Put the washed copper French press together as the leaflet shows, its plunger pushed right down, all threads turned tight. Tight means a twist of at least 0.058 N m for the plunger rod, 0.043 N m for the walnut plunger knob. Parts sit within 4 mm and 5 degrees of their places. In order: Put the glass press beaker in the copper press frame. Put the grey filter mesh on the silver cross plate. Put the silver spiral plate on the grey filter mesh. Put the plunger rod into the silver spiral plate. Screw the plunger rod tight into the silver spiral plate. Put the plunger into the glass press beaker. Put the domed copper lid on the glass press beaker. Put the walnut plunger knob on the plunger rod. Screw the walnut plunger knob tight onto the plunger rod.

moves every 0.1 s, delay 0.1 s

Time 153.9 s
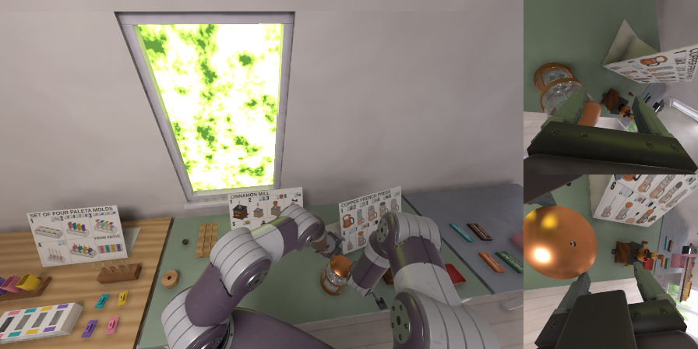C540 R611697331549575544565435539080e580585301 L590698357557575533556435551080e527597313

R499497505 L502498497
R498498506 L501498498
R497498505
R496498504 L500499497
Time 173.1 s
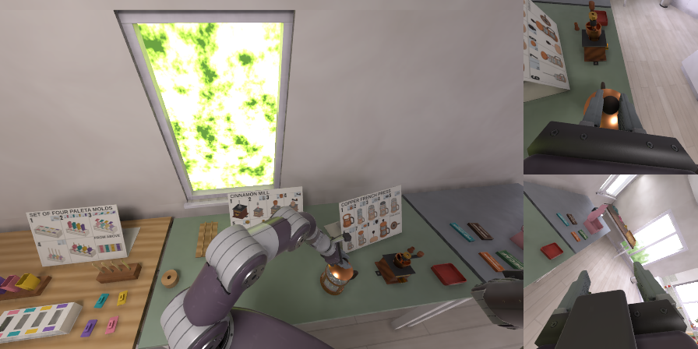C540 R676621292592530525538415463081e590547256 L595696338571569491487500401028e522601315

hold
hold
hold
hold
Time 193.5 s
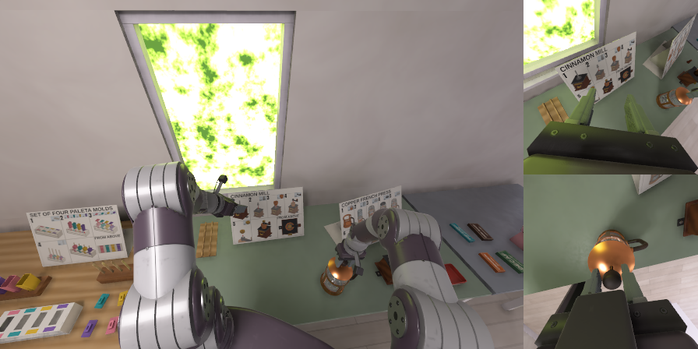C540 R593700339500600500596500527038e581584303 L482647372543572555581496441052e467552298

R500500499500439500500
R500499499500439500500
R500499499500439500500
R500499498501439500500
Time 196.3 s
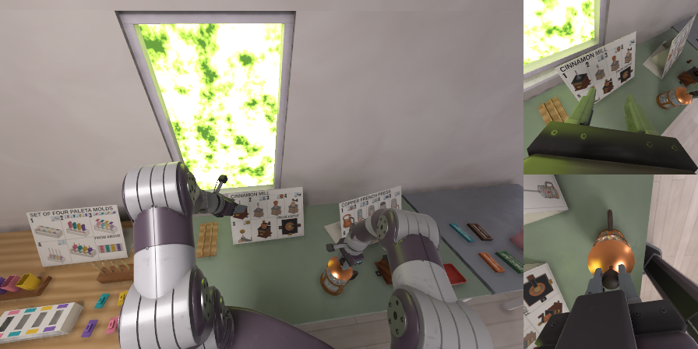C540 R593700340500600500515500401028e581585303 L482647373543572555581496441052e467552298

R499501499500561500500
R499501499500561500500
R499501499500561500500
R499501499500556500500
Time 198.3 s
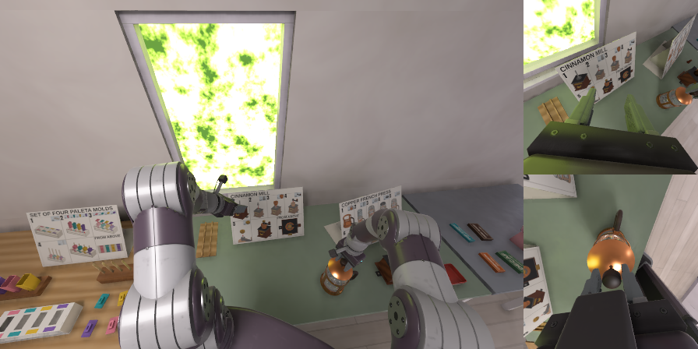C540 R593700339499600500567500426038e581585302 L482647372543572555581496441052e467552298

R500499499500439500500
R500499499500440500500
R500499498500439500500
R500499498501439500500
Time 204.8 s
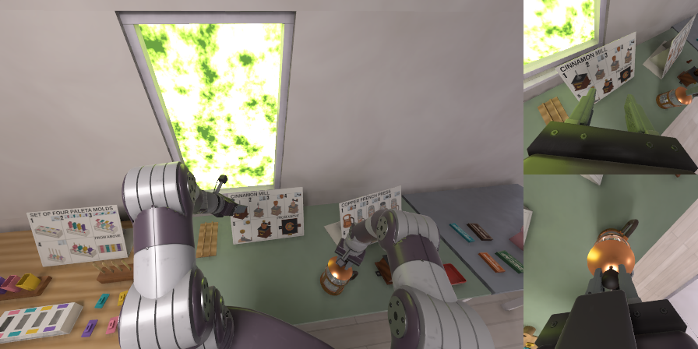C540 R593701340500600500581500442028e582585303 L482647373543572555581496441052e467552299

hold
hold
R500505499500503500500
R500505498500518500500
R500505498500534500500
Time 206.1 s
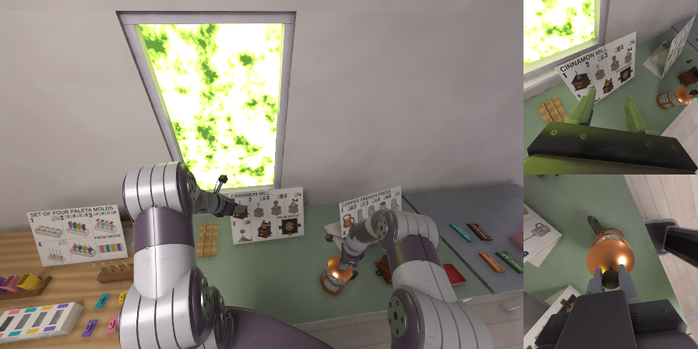C540 R593701340500600500460500408028e582585303 L482647373543572555581496441052e467552299

R499505498500544500500
R499505498499544500500
R500505498499544500500
R499505498500541500500
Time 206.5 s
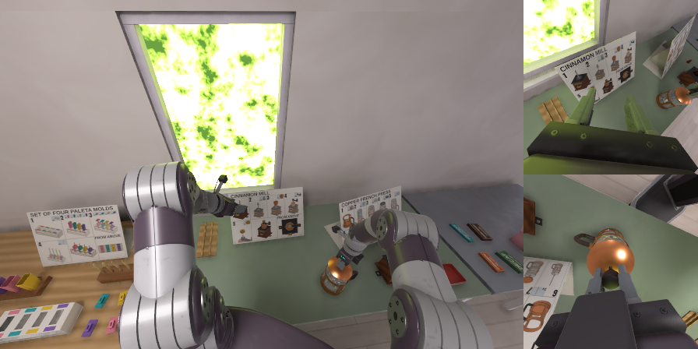C540 R593701340500600500418500443028e581586303 L482647373543572555581496441052e467552299

R499505498500526500500
R499505498500510501500
hold
hold
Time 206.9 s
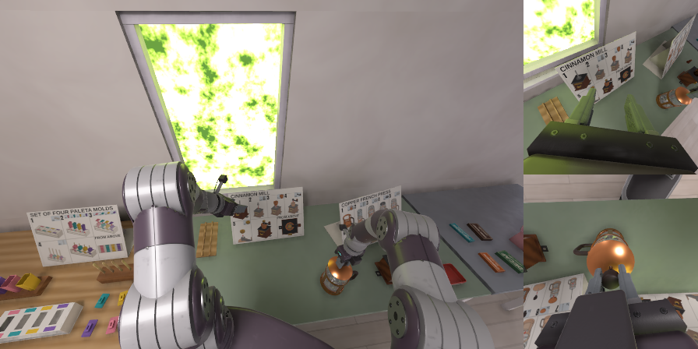C540 R593701340500600500404500470028e582585303 L482647373543572555581496441052e467552299

R499505499499501500500
hold
hold
hold
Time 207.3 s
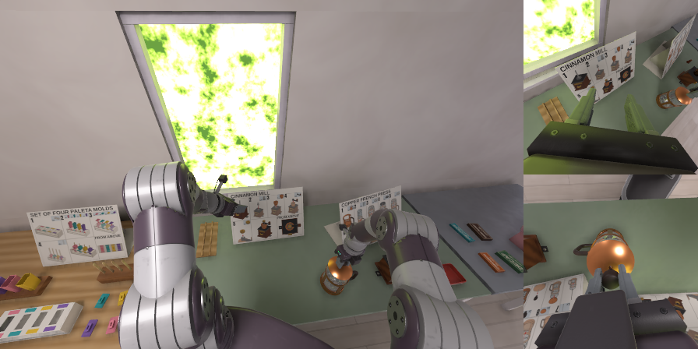C540 R593701340500600500404500471028e581586303 L482647373543572555581496441052e467552299

R500500500500500500500
hold
hold
R500500498
R500500498
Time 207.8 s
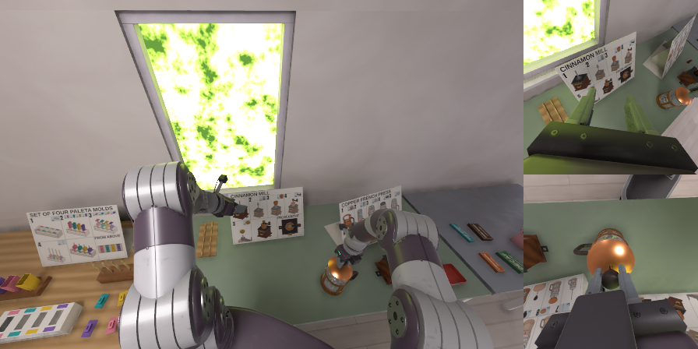C540 R593701340500600499404500471028e581585303 L482647373543572555581496441052e467552298

R500499499
hold
hold
hold
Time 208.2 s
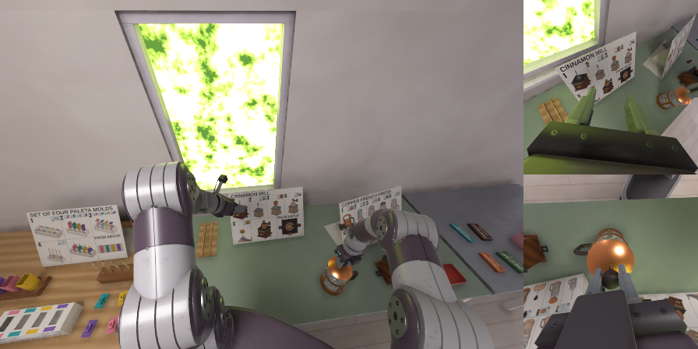C540 R593701340500600500404500471028e581585303 L482647372543572555581496441052e467552298

R500499499500500500518
hold
hold
hold
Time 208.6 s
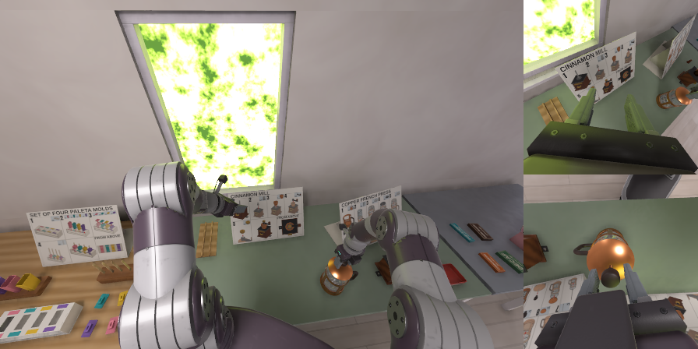C540 R593701340500600499404500471046e581585303 L482647372543572555581496441052e467552298

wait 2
R500498498
R499496496
R500488496
R502479495500501501500
R506472488
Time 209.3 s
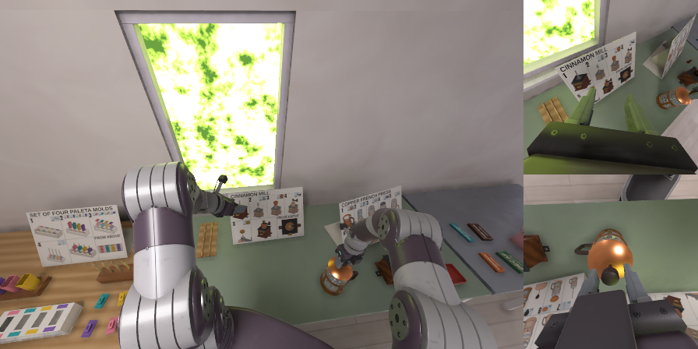C540 R593696339500600500404500471046e581581301 L482647372543572555581496441052e467552298

R510468480500500500500
R515467471
R518469464
R519475464
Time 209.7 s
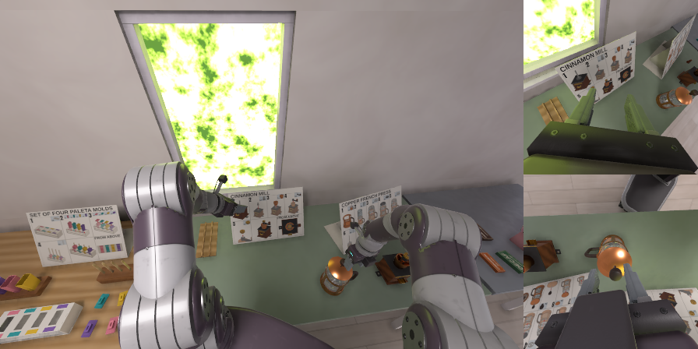C540 R598683328500600500404500471046e584568291 L482647372543572554581496441052e467552298

R517480467
R513485475
R508490484
R504495492
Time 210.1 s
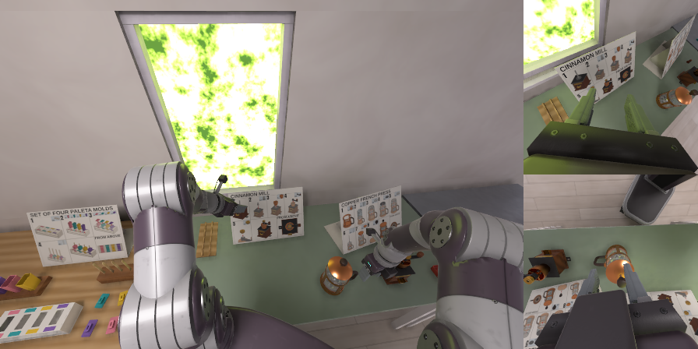C540 R604677319500600500404500471046e585562284 L482647373543572555581496441052e467552299

hold
hold
hold
hold
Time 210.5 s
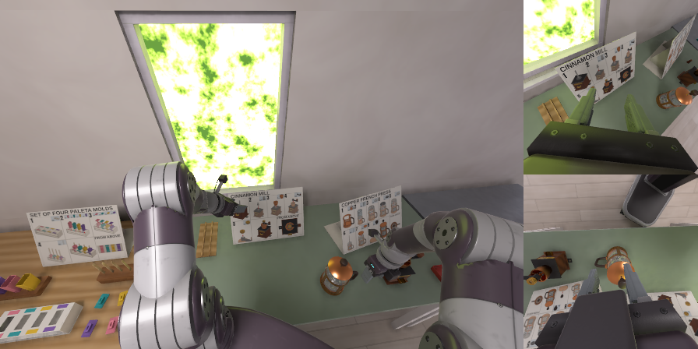C540 R604676317500600500404500471046e586561283 L482647373543572555581496441052e467552298

hold
hold
hold
hold
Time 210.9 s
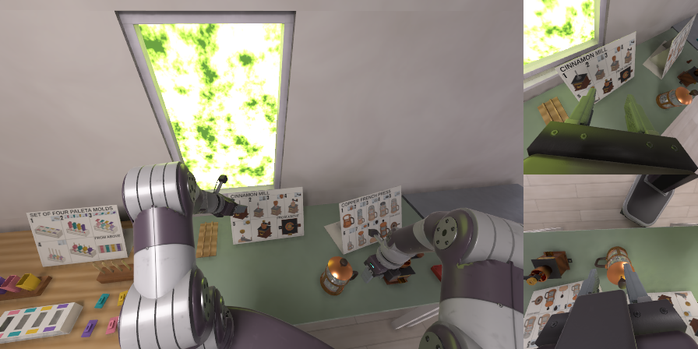C540 R604676317500600499404500471046e586561283 L482647373543572555581496441052e467552298

hold
hold
hold
hold
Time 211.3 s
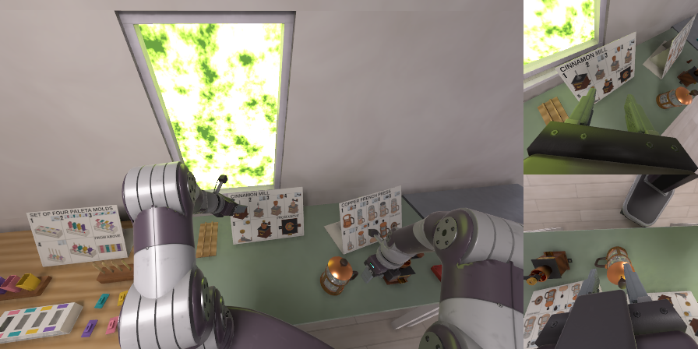C540 R604676317500600499404500471046e586561283 L482647373543572555581496441052e467552298

done
